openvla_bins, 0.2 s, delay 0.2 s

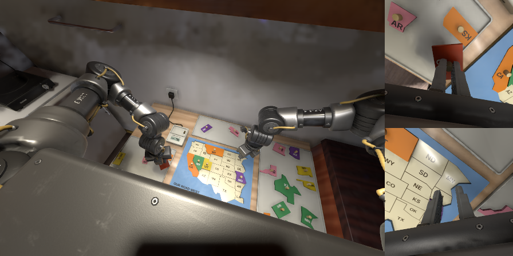R 267 144 677, 0 55 83, 87 -41 27, 24. L -153 170 661, 0 55 83, 99 -11 7, 10. Base. Camera 728, 0 -55 -83

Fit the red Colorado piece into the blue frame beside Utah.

173 123 131 128 127 127 56 174 131 126 128 112 101 0 128 128 128
